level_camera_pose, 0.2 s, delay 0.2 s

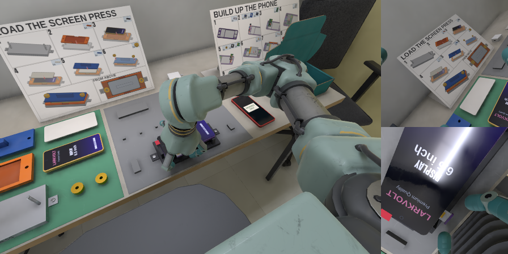R -31 451 288, -9 98 15, 49 18 -85, 103, tips 0 -107 131, 31 18 141, -31 18 142. L -463 242 223, 25 6 97, 97 1 -25, 142, tips 0 82 147, 71 -41 147, -71 -41 147. Base. Head -27 49. Camera 1287, 0 76 65, 100 0 0
R492613322491598515549518415103t500500500i500500500m500500500 L384560306525506597597501475142t500500500i500500500m500500500 B500500500 E500500

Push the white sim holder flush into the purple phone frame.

R496612321492599514541516410120t500492493i508505505m492505505
